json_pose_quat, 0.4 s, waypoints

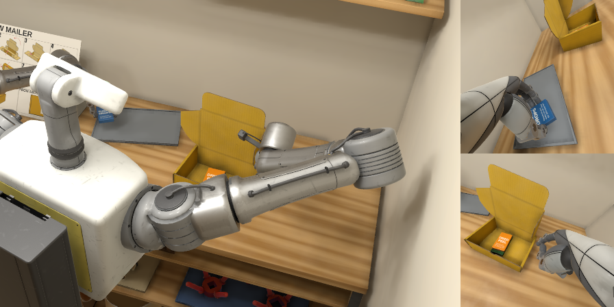R 539 -182 998, -23 23 -95, 97 10 -21, 0, tips 27 85 102, 31 119 131, 5 44 70, -11 41 63. L 634 438 887, 1 0 -100, -73 68 0, 45, tips 14 -22 134, 25 -83 135, 6 -84 135, -11 -83 131. Base. Camera -522 -645 2111, 66 34 -67, 50 -86 6
{"right": {"position": [0.539, -0.182, 0.998], "rotation": [0.165, -0.671, -0.723, -0.009], "gripper": 0.000, "thumb": [0.027, 0.085, 0.102], "index": [0.031, 0.119, 0.131], "middle": [0.005, 0.044, 0.070], "ring": [-0.011, 0.041, 0.063]}, "left": {"position": [0.634, 0.438, 0.887], "rotation": [0.003, -0.399, 0.917, 0.001], "gripper": 0.045, "thumb": [0.014, -0.022, 0.134], "index": [0.025, -0.083, 0.135], "middle": [0.006, -0.084, 0.135], "ring": [-0.011, -0.083, 0.131]}, "base": [0.000, 0.000, 0.000]}

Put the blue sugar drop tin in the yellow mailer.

{"right": {"position": [0.539, -0.182, 0.997], "rotation": [0.166, -0.671, -0.723, -0.009], "thumb": [0.027, 0.085, 0.103], "middle": [0.006, 0.043, 0.070], "ring": [-0.011, 0.041, 0.064]}, "left": {"position": [0.614, 0.294, 0.921], "rotation": [0.001, -0.254, 0.967, -0.001], "gripper": 0.030, "thumb": [0.014, -0.038, 0.131], "index": [0.024, -0.073, 0.134], "middle": [0.006, -0.079, 0.134], "ring": [-0.011, -0.081, 0.131]}}
